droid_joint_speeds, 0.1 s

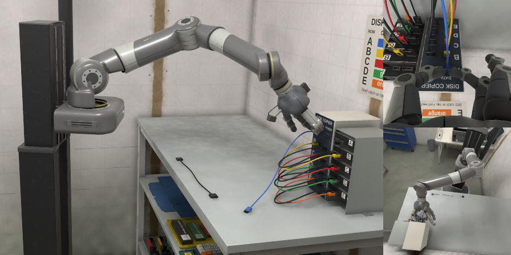R joints -22 65 -73 85 81 83 161, 826 -140 221, 63 21 -75, -30 95 2, 7, tips 0 -17 159, 30 96 176, 0 14 161, -30 101 174. Torso joints 773. Base. Camera 432 -1663 613, 0 97 -26, 100 2 5

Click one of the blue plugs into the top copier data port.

[0.02, 0.02, 0.01, -0.04, 0.01, -0.01, 0.03, 1.00, 0.000, 0.000, 0.000, 0.000, 0.000, 0.000, 0.000, 0.000, 0.000, 0.000, 0.000, 0.000, 0.000, 0.000, 0.000, 0.00]
